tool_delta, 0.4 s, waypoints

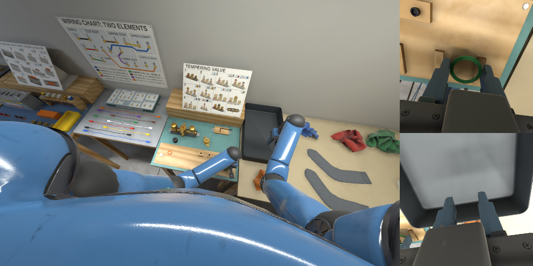R 447 741 357, 0 100 0, 98 0 -19, 36. L 166 843 237, 0 100 0, 98 0 -19, 47. Base. Head 11 60. Camera 882, 0 87 50, 100 0 0

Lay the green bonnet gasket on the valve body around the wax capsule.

R500500500 L580378467500500500497 B500500500 E500500
